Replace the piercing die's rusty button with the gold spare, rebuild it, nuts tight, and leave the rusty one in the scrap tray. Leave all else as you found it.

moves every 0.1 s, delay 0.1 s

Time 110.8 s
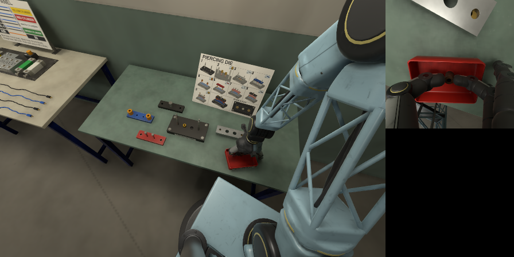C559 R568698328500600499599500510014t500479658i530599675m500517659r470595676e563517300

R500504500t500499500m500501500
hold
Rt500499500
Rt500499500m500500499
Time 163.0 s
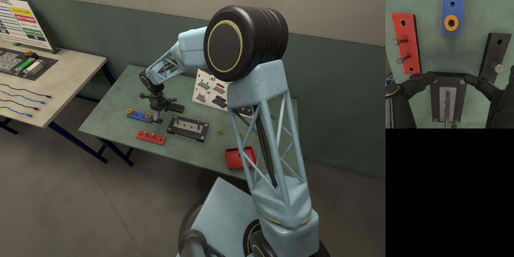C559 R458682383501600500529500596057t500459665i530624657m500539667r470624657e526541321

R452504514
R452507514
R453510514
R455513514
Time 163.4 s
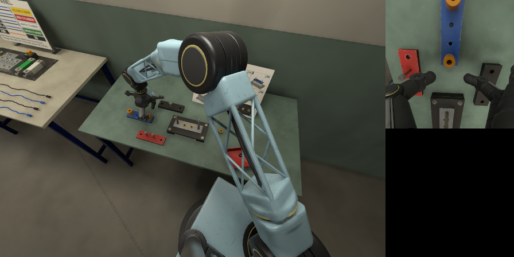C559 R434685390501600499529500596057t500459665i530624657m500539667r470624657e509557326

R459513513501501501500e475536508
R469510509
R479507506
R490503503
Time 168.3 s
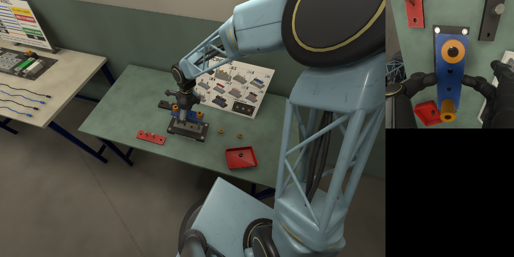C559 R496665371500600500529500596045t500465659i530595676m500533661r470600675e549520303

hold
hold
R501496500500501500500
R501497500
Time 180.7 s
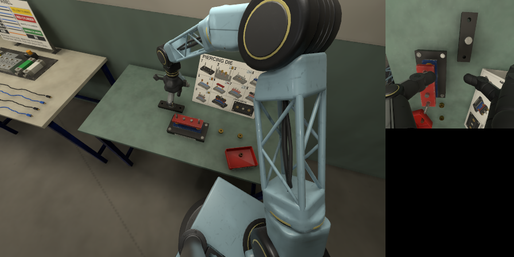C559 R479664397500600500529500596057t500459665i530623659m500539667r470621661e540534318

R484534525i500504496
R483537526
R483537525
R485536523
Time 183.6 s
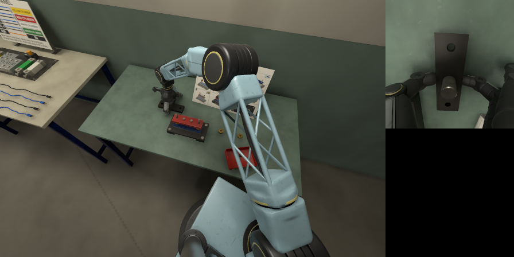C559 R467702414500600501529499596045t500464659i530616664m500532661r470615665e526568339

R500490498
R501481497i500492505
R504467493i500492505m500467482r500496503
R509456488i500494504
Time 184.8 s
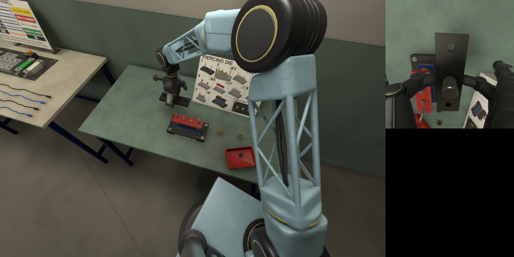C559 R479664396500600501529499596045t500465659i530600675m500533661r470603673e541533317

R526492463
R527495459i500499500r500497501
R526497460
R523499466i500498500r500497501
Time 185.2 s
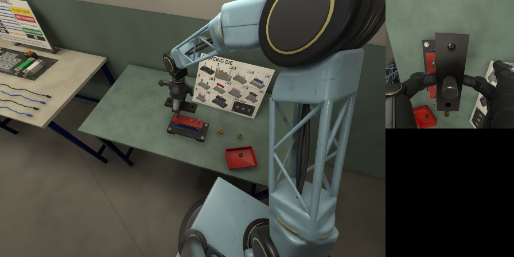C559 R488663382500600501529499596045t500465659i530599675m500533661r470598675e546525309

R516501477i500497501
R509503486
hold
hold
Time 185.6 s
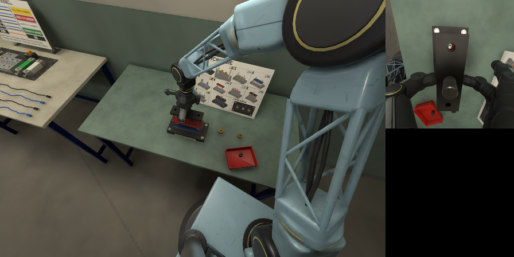C559 R496665371500600500529500596045t500464659i530596676m500533661r470595676e549520302

hold
R501496499
hold
R501497499501500499500
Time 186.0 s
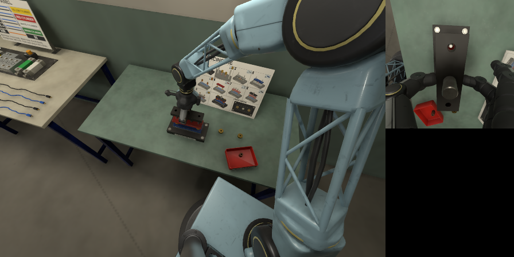C559 R496665371500600500529500596045t500465659i530596676m500533661r470595676e549520303

R500499499502500499500
R500504499
R501508499
R500511500
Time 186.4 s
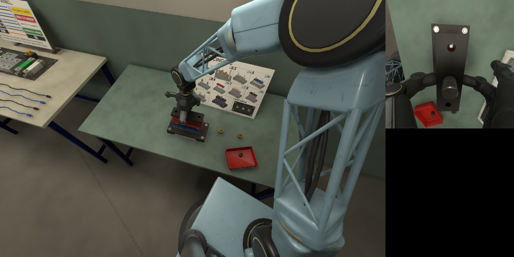C559 R496668371501600502529498596045t500465659i530596676m500533661r470595676e548520303

R500510499
R500510499
R501509499
R500508500
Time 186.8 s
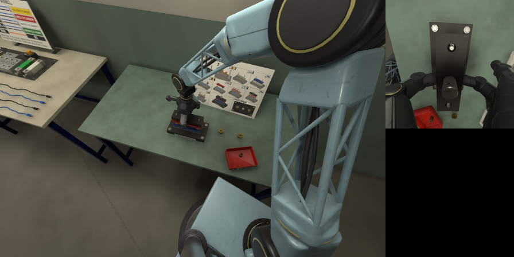C559 R496674371501600501529498596045t500465659i530596676m500533661r470595676e546523306

R500506499
hold
R501498499
hold
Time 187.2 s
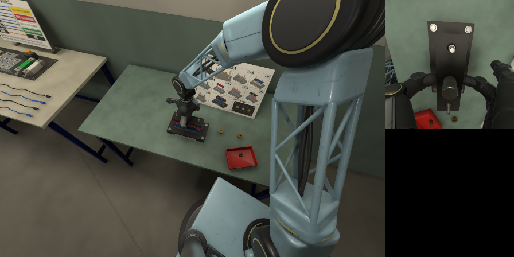C559 R496677371501600502529498596045t500465659i530596676m500533661r470595676e545524308

hold
R500500500499500500500t500516493i500499500m500474488
R500501500498500501500t500506498m500490497
R501500500t500500501i500501500m500500501
Ri500501500
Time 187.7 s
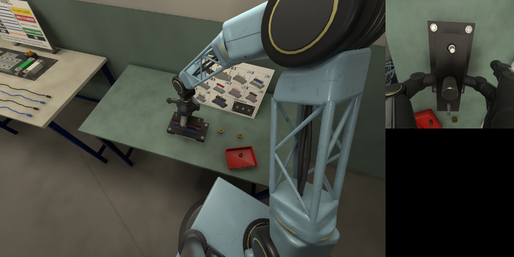C559 R496678371500600501529499596045t500464659i530595676m500533661r470595676e546525309

R500499500t500500501m500501500
R500497500t500500502
R501487500t500498506m500502500
R501478500t500494509i500509495m500506507r500510495
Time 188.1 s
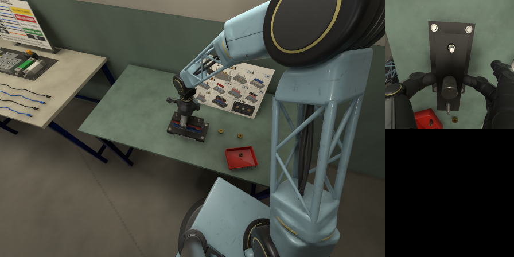C559 R496676371500600500529500596050t500462661i530596676m500535662r470595676e547524308

R500474499t500495506i500517490r500519489
R499477499t500499502i500517490m500503505r500520488
R500486500t500500499i500516490m500499501r500518488
Rt500502496i500512491r500511492
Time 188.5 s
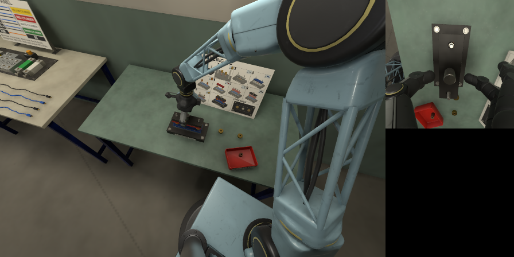C559 R496666371500600500529500596060t500457669i530612667m500541668r470613666e548520303

Rt500501497i500509492m500499499r500508494
hold
Rt500500499r500503497
Rt500493505i500505496m500507505r500501499
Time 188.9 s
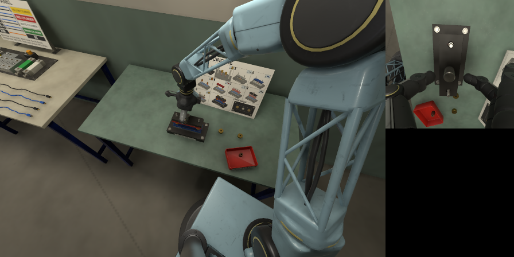C559 R496666371500600500529500596057t500459666i530619662m500539667r470624658e548520303

Rt500476512m500523511
Rt500464512m500539511
Rt500457505i500504496m500537506
Rt500470500m500525501
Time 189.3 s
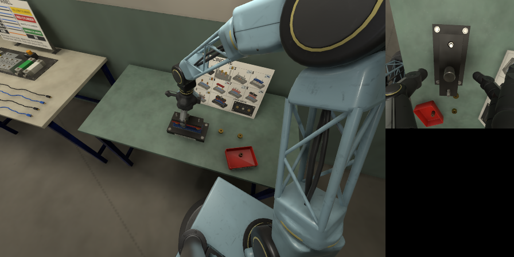C559 R496666371500600500529500596116t500431678i530623659m500571679r470625657e548520303

Rm500513498
Rt500494499i500504496
Rt500497499i500503497m500503499
R500498500t500500499m500499500
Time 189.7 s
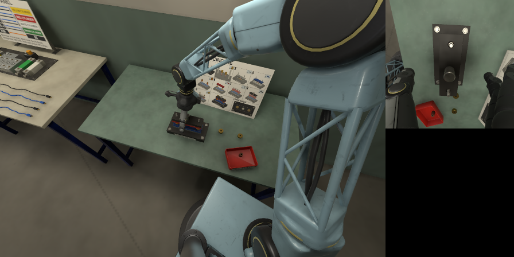C559 R496666371500600500529500596152t500408676i530621660m500589678r470625657e548520303

R500489500t500505500m500495500
R501480499t500508500i500504496m500491500
R505477499t500510500m500490500
R510480498t500510499m500490499e511491489
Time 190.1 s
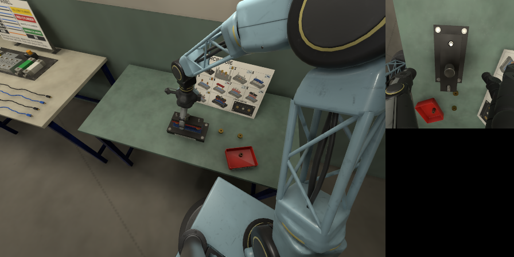C559 R496661371500600500529500596145t500414677i530620661m500582678r470625657e549518301

R523490496t500509499m500490499
R537500494t500507500m500490500
R546507493t500506500m500489500
R551511491t500507500m500489501
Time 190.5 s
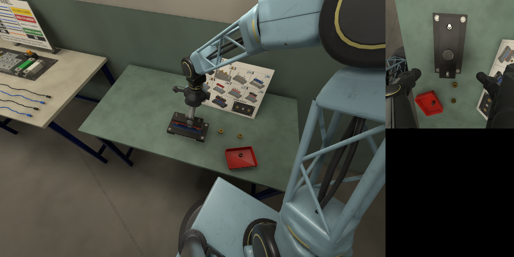C559 R508658369500600500529500596122t500425676i530620661m500570678r470625657e555515296

R552515491t500507499m500489500
R552518491t500508499m500489500
R550522492t500508500m500488500
R549523492t500508500m500488500
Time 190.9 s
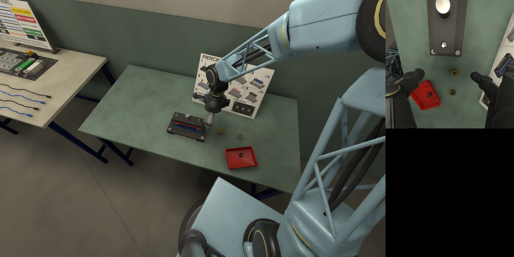C559 R533666365500600500529500596097t500434676i530620661m500554678r470625657e565513293

R549523492t500509500m500488500
R550523492t500509500m500489500
R550524491t500510500m500489500
R548523492t500510500m500488500
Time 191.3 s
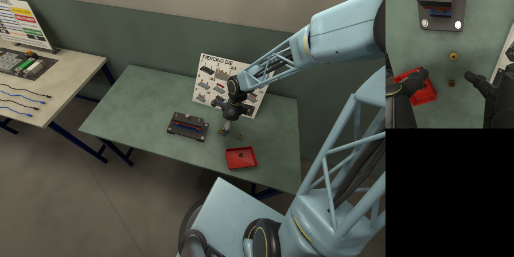C559 R551675362499600500529500596076t500442676i530620661m500542678r470625657e571514295

R546522492t500509500m500495500
R541520493t500510500m500495500
R529518494t500511500
R517515497t500512500
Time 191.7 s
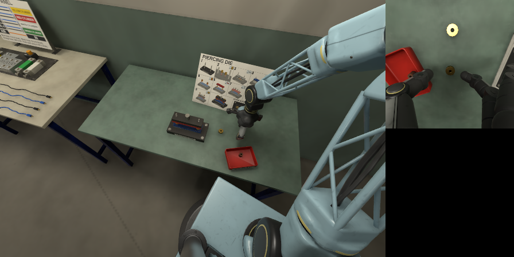C559 R570685359499600500529501596057t500453676i530620661m500534678r470625657e580518298

R507508499t500512500
Rt500507499i500503497m500488497r500498502
Rt500501500i500505496m500499500r500500499
Rt500502500
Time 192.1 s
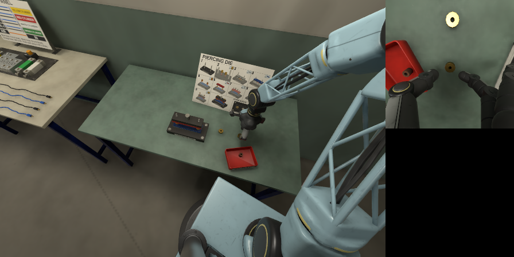C559 R572688358500600500529500596039t500464676i530619662m500527677r470624657e583519300

R500501501t500502500
R500506501i500504496r500503497
R500512501r500503497e503507510
R500518500m500501500r500503497e503510513
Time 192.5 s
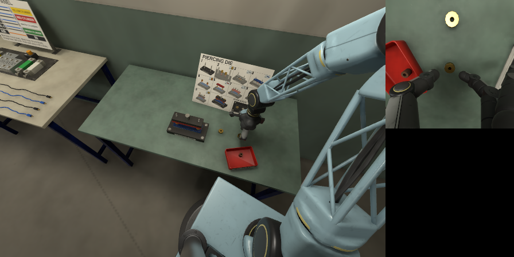C559 R572690359500600500529500596042t500466676i530622659m500531678r470620661e583521303

R500519500i500504496
R500516500r500503497
R500511500t500502500i500503497m500498500r500506495
R501507499t500505500m500494500
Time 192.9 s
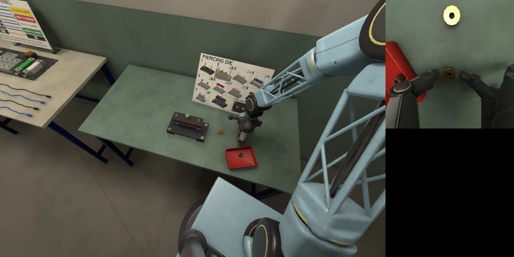C559 R572696359500600499529501596042t500466676i530622660m500531678r470618663e583524307

R500504500t500508500m500491500
Rt500510500m500495500r500503497
Rt500505500m500495500
Rt500505500m500496500
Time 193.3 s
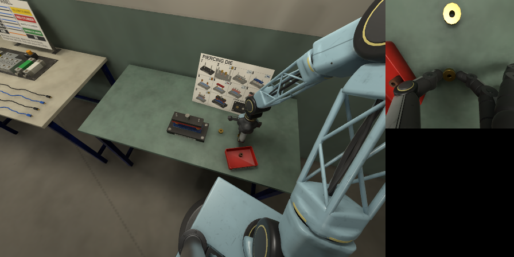C559 R572698359500600500529500596027t500474676i530620661m500524678r470623658e583525309

Rt500503499i500503497m500494498r500501499
Rt500507497i500499500m500488495r500499501
Rt500510496i500496503m500482493r500495504
R500499500i500494505m500484494r500492506
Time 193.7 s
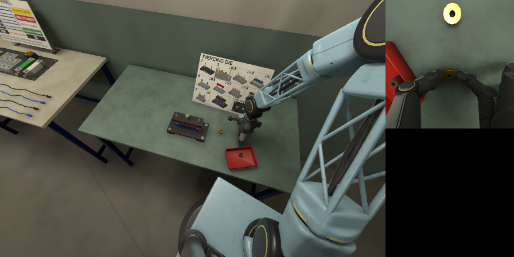C559 R572698359500600500529500596024t500475676i530617663m500522677r470620661e583525309

R500496500t500511496i500495503m500484494r500491507
R500492500i500497502r500492506
R498484500i500497502r500492505
R493477501500498500500i500493504r500496502
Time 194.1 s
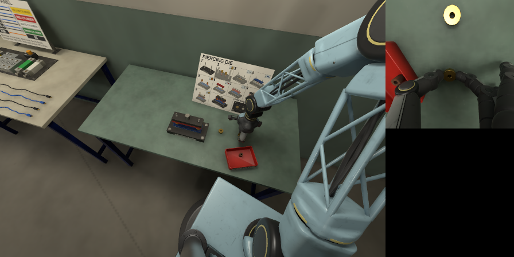C559 R572694359500600500529500596023t500475675i530610669m500522677r470609670e583523306

R482473502500491500500i500494503r500498501
R470473504500484500500i500496503r500495503
R463474505500481500500i500495503r500493504
R461475505500481500500i500496502r500495503
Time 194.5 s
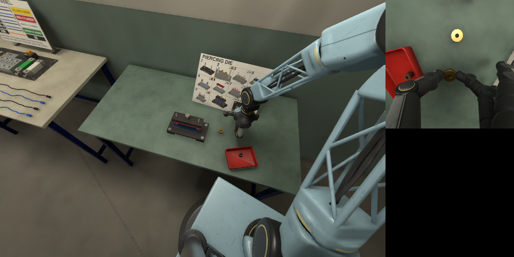C559 R563684360500600500513500599023t500476675i530605672m500522677r470605672e580519300

R461475505500481500500i500501499r500497501
R460475505500480500500i500500499r500498501
R460475505500480501500i500498501r500498501
R460475505499481501500i500496502r500497501
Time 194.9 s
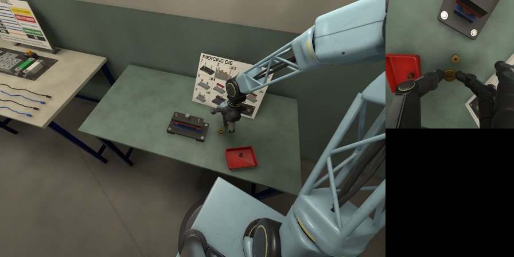C559 R546674362501600501484499599023t500476675i530602673m500522677r470600674e575515296

R461476505499481500500i500495502
R461475505500481500500
R461475505500481501500i500497501r500497501e497499499
R461477505500481501500e498501502
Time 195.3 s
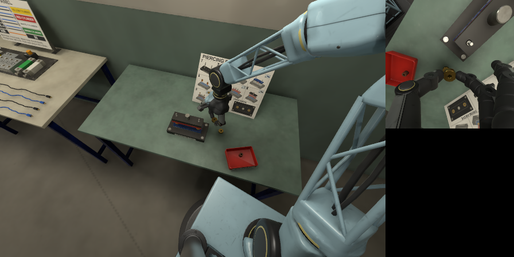C559 R527662364500600500453500588023t500476675i530596676m500522677r470596676e572513293

R463485505500482500500
R466494504500484500500
R476505503499488501500
R486513502500493501500
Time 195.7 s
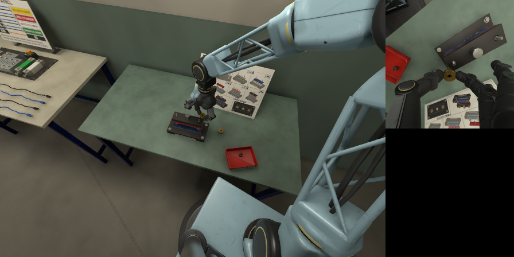C559 R514658366500600500435500576023t500476675i530596676m500522677r470595676e570515296

R494510501500497500500
hold
hold
hold
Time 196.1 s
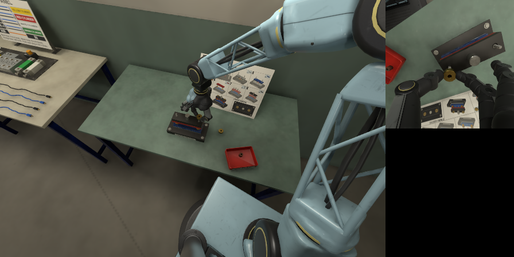C559 R511661366500600500432501573023t500476675i530596676m500522677r470595676e568517300

R499501499
R499503499
R500508499
R500512500
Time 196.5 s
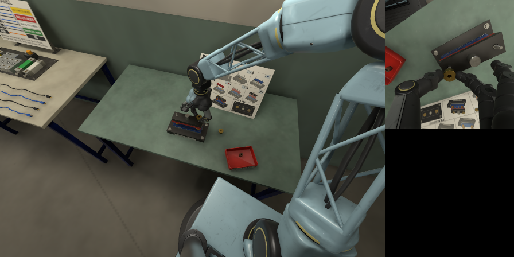C559 R511662366500600500432500573023t500476675i530596676m500522677r470595676e568518300

R500513500
R500512500
R500507499
hold
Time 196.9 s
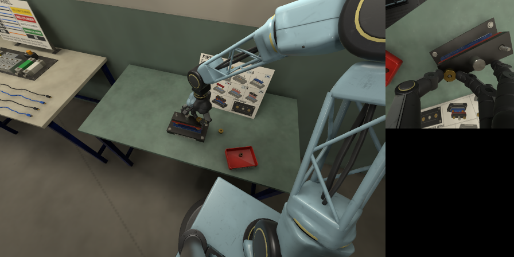C559 R511668366500600500432501573023t500476675i530596676m500522677r470595676e567520304

hold
hold
R500500500500520500500
R500500500500540500500
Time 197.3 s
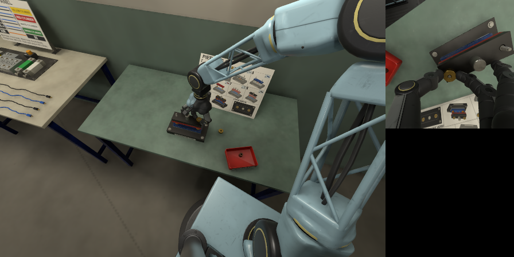C559 R511668366500600500434500575023t500476675i530596676m500522677r470595676e567520304

R500500499500549500500
R500500499500549500500
R500500499500549500500
R500500499500549500500e484496494
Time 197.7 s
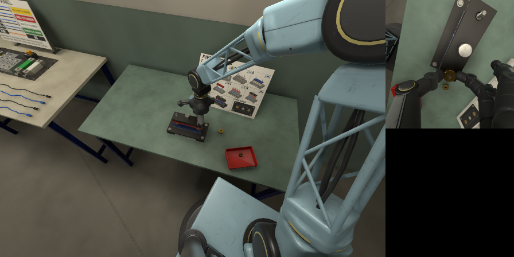C559 R511668366500600500509500600023t500476675i530596676m500522677r470595676e557517299

R500500499500549500500
R500500499500548500500
R500500499500548500500t500508498i500499501m500485496
R500500499499549500500t500503499i500499500m500494498
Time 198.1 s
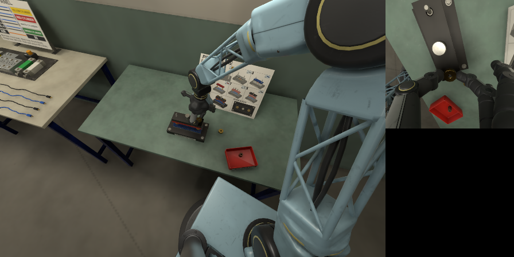C559 R511668366500600500573500569023t500476675i530596676m500523677r470595676e550515296

R500500499499549500500t500499500i500500499m500499500
R500501499500527499500i500501500m500500499
R500500499500488500500t500499500i500501500m500500499
R500500500500460500500t500499500m500500499
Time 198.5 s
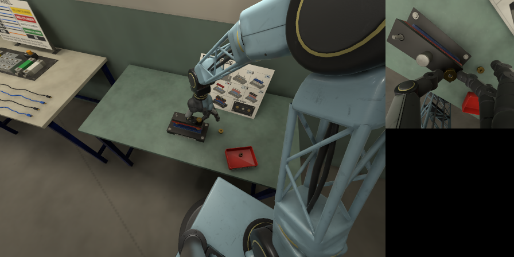C559 R511668366500600500594500535026t500475675i530596676m500525678r470595676e546515295

R501500500500451500500t500497500m500501500
R500500500500451500500t500497500m500502500
R500500500500451500500e521504508
R500500500500451501500i500502499r500502499
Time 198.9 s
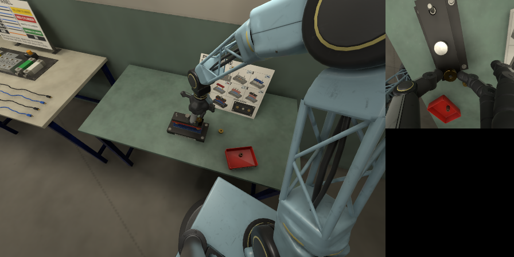C559 R511668366500600500540500592031t500472675i530596676m500527677r470595676e554516298

R501500500500452501500t500498500i500515492m500501500r500515492
R501499500500452500500i500519489r500517491
R500500500500452500500t500502501i500525483m500499501r500526482
R500500500500452500500t500504501m500497501
